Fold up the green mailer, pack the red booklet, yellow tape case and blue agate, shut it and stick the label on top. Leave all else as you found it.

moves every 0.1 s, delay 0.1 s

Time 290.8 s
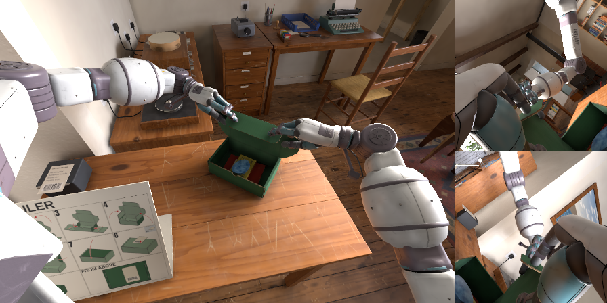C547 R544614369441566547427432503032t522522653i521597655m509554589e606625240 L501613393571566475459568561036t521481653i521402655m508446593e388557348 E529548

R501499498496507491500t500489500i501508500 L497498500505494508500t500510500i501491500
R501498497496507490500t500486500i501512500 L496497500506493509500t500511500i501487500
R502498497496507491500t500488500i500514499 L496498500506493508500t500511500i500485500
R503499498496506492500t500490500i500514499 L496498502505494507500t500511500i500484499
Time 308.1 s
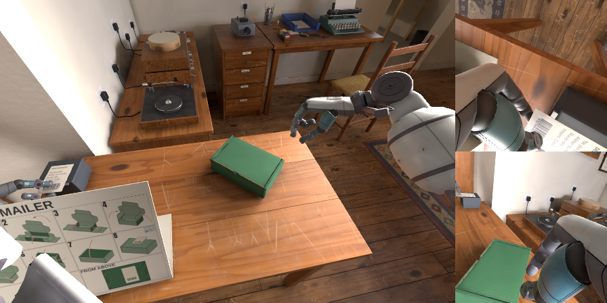C547 R559610371461591486424477561002t522542653i524575655m509555593e624592258 L355640337555547569491421561004t521460654i524424655m509446593e330529221 E529548

Lt500495500i501506500
Lt500494500i501506500
Lt500494500i501506500
Lt500494500i501505500
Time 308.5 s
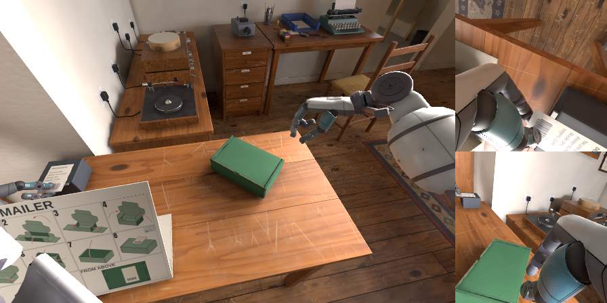C547 R559610371461591486424477561002t522542653i524575655m509555593e624592258 L355640337555547569491421561000t521453654i525431656m509446593e330529221 E529548

Lt500497499i500504499
Lt501491496i501510496m500500497
L500499502t502484493i503516493m500501496
L499496505t503482493i503515494m500500496e499501502
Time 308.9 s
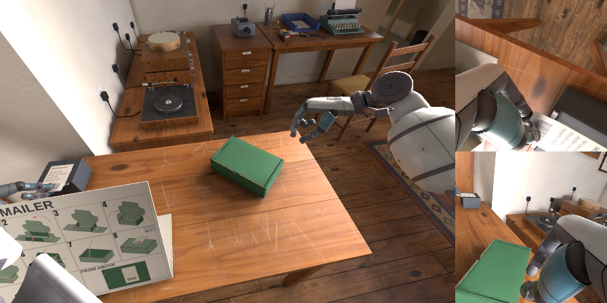C547 R559610371461591486424477561002t522542653i524575655m509555593e624592258 L355640337555547569491421561000t521452653i525436654m509446590e330529221 E529548

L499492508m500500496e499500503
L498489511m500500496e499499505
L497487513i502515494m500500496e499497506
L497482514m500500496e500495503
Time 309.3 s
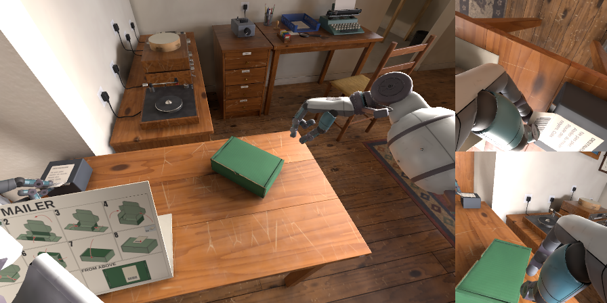C547 R559611371461591486424477561002t522542653i524575655m509555593e624593259 L355636340555547569491421561000t521450652i526435655m509446585e329529223 E529548

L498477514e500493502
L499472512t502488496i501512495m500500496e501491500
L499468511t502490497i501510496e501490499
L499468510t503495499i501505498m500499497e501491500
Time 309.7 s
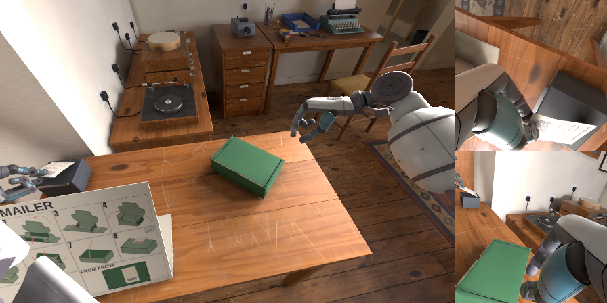C547 R559610371461591486424477561002t522542653i524575655m509555593e624592258 L354625345555547569491421561000t520450652i525436654m509446580e330525223 E529549

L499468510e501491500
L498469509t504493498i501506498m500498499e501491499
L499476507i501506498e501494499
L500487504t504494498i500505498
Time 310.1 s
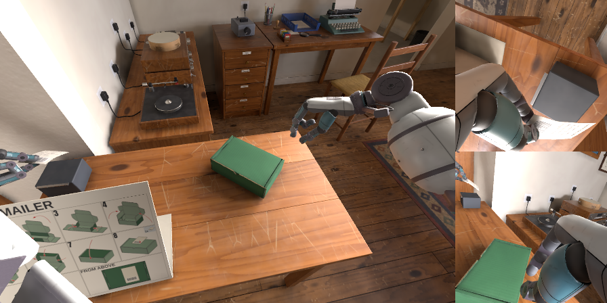C547 R559610371461591486424477561002t522542653i524575655m509555593e624592258 L353613348555548569491421561000t520450652i525435654m509444579e330521223 E529549

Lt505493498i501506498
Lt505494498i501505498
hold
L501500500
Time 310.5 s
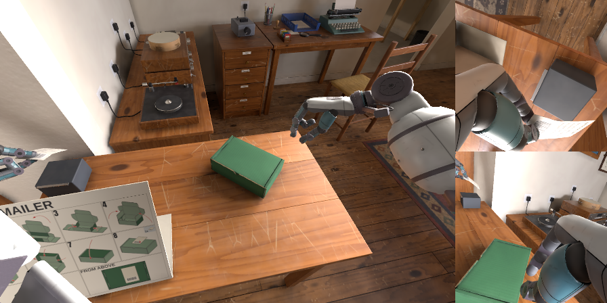C547 R559610371461591486424477561002t522542653i524575655m509555593e624592258 L353612348555547569491421561000t520450652i525435654m509444579e330521223 E529548

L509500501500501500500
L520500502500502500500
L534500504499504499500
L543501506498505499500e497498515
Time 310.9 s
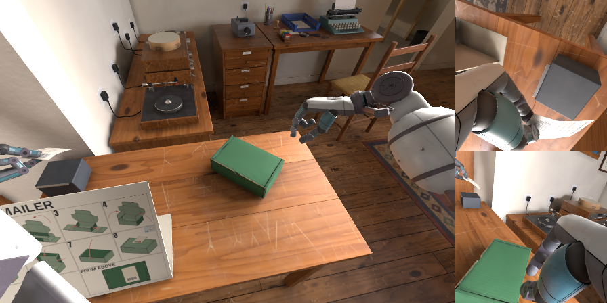C547 R559610371461591486424477561002t522542653i524575655m509555593e624592258 L361612349557547567492422562000t520450652i525435654m509444579e330520225 E529549

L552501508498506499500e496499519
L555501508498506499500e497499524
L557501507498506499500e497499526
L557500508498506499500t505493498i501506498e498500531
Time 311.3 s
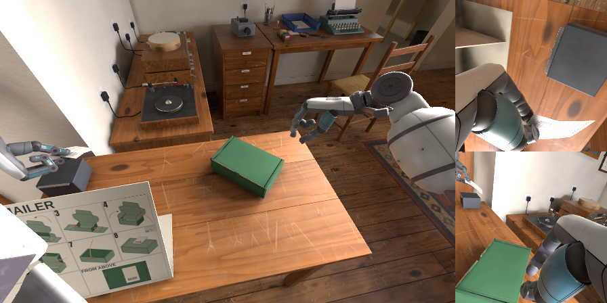C547 R559611371461591486424477561002t522542653i524575655m509555593e624592258 L382613352563548561497423564000t520450652i525435654m509444579e329520234 E529548

L558499508498507499500i500505499e498502534
L557501507498507499500i500506498e499503537
L557501508499506498500i500505498e499505536
L557501508498506498500e500506540
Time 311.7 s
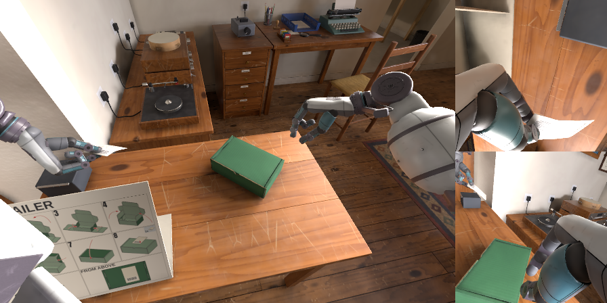C547 R560611371461591486424477561002t522542653i524575655m509555593e624592258 L406613354568549554501425566000t521450652i525435654m509444579e328521248 E529549

L557501508498507499500e502508544
L558500508498507499500t505494499e503509545
L558500508498506499500e505511546
L557500508498506498500e507512547
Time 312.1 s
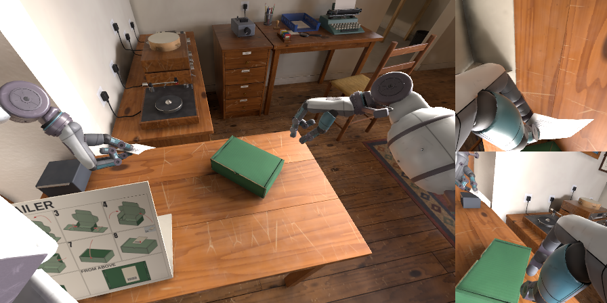C547 R560611371461591486424477561002t522542653i524575655m509555593e624592258 L429614357573549547506427568000t522450653i525434654m509444579e330524266 E529549

L557501508498506498500e511514551
L557501508499506498500e513516550
L558501508499507499500
L557501507498507499500
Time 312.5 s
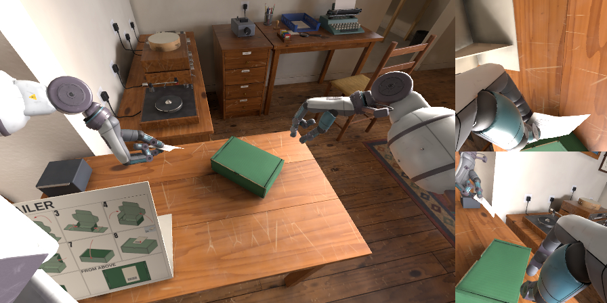C547 R559611371461591486424477561002t522542653i524575655m509555593e624592258 L452614360578549539511428569000t522450653i525434654m509444579e335530287 E529549

L558500508498506499500
L557501508498506499500
L558501508499506499500
L557500508499506498500
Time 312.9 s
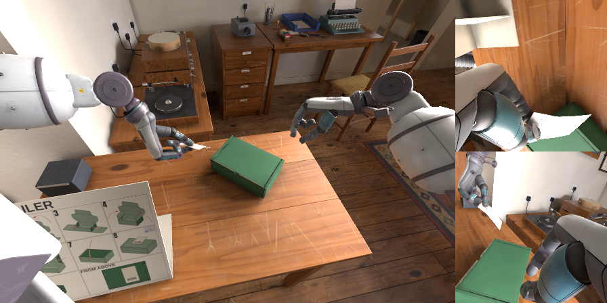C547 R559610371461591486424477561002t522542653i524575655m509555593e624592258 L475614362582549530516430570000t522450653i525434654m509444579e345537308 E529548

L558500508498506498500
L557500508498506499500e538515548
L558501507498506499500e542513547
L557500508499506499500
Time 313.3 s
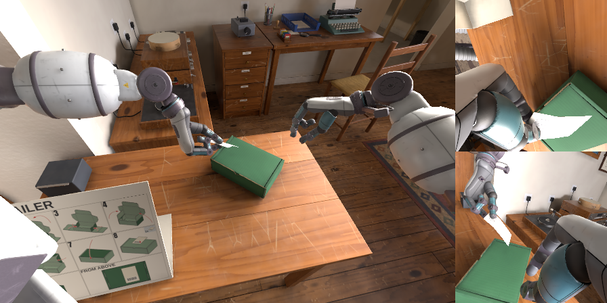C547 R559611371461591486424477561002t522542653i524575655m509555593e624592258 L499614365585548522521431570000t522450653i525434654m509444579e360544327 E529549

L554501507499506499500
L549503507499505499500
L539509504499504499500t502493498i501507498
L526515501499503499500t502494498i501506498
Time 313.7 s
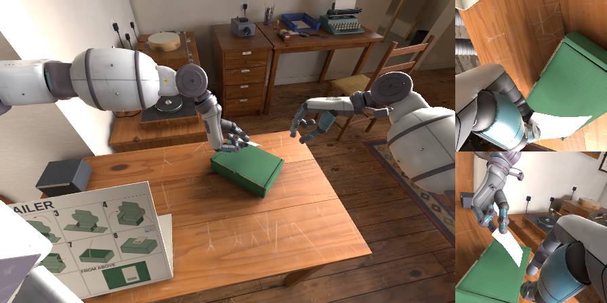C547 R559611371461591486424477561002t522542653i524575655m509555593e624592258 L518616367587548514526433569000t522450653i525434655m509444579e376549341 E529548

L512518499t502493498i501507498
L502516498
L498510498t503494498i501506498
hold
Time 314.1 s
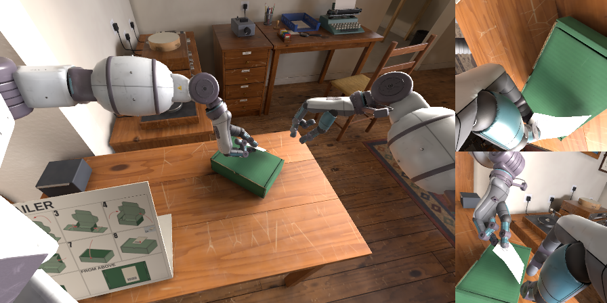C547 R560611371461591486424477561002t522542653i524575655m509555593e624592258 L522622367587547513526433569000t522451653i525435655m509444579e380552343 E529549

hold
hold
L500502497503502504500
L498504494505503508500
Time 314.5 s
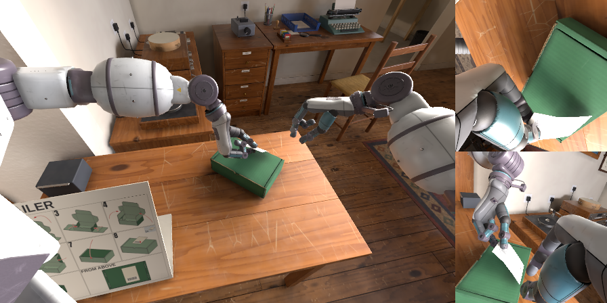C547 R560611371461591486424477561002t522542653i524575655m509555593e624592258 L521622366587548513528432568000t522451653i525435655m509444579e380552343 E529548

L496510490t502492498i501506498e503495503
L493516489501501503500t502493498i501505498
L492520489500500501500
L492521489
